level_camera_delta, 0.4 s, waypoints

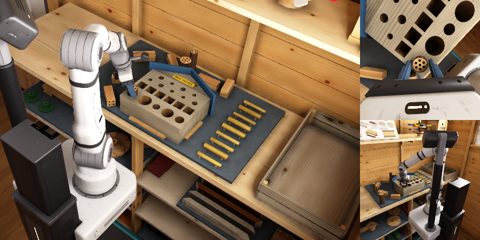R -95 1047 1177, 26 96 5, 18 1 -98, 46. Base. Camera 2049, 6 71 70, 100 -9 0

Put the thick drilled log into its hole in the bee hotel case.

R475461517500500503500 B500500500
